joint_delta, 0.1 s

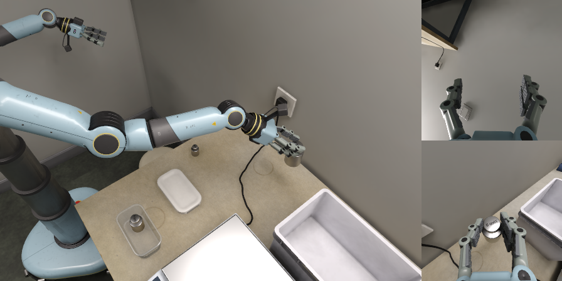R joints 46 28 43 -10 -38 -147, 708 -651 1099, 66 -56 -50, -64 -77 1, 36. L joints -2 32 98 71 -44 -26, 527 301 1018, 73 -49 -48, 40 87 -29, 104. Torso joints 616. Camera 170 -936 1803, 38 50 -78, 80 -61 1

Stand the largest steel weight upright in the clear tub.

R407521642519437532488 L497503503502502501500
